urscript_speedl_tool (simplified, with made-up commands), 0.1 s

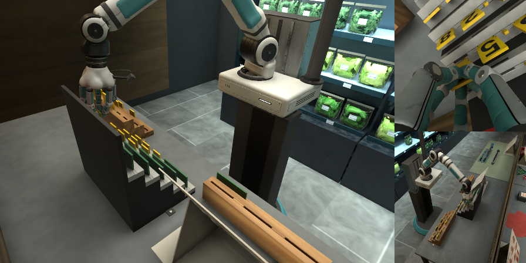R -301 402 722, -8 99 -7, -74 -11 -66, 14, tips 0 -10 145, 10 -2 148, 9 15 147, -9 15 147, -10 -3 147. Base. Camera 627, 2 55 84, 100 -3 0

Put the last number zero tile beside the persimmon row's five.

speedl(in_tool([-0.004, -0.006, 0.019, 0.03, 0.07, -0.12]), a=5)
rq_move(254)
set_thumb([0.000, 0.000, 0.000])
set_index([0.000, 0.000, 0.000])
set_middle([0.000, 0.000, 0.000])
set_ring([0.000, 0.000, 0.000])
set_little([0.000, 0.000, 0.000])
set_base([0.000, 0.000, 0.00])
